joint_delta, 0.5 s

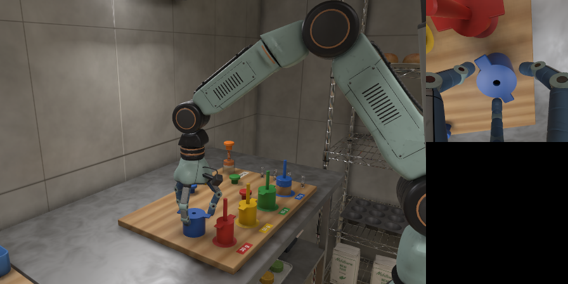R joints -19 19 99 -5 52 -31, 448 154 77, 0 -1 -100, 61 79 -1, 71, tips 0 -44 146, 38 22 146, -38 22 146. Torso joints 160. Base. Camera -92 721 477, 62 -74 -26, -76 -64 0

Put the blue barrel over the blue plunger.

R500504503499492501491t500505500i496497500m504498500 B500500500
